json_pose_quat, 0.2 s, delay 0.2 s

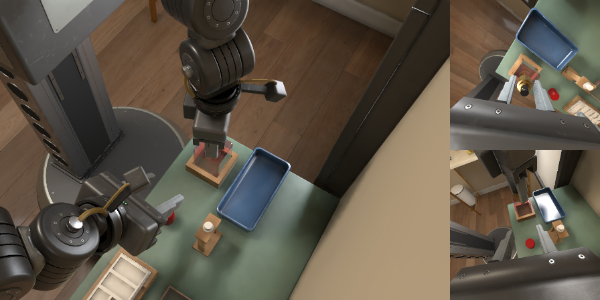R 402 -208 980, 8 74 -66, 99 -10 0, 46. L 414 -79 959, 1 1 -100, 39 -92 0, 36. Camera 592 -389 1597, -21 42 -88, 85 53 5
{"right": {"position": [0.402, -0.208, 0.980], "rotation": [0.275, -0.677, -0.612, -0.304], "gripper": 0.046}, "left": {"position": [0.414, -0.079, 0.959], "rotation": [0.002, -0.980, -0.199, -0.005], "gripper": 0.036}}

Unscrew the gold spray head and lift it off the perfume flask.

{"right": {"rotation": [0.274, -0.677, -0.612, -0.304]}, "left": {"position": [0.414, -0.078, 0.960], "rotation": [0.003, -0.968, 0.252, -0.002]}}
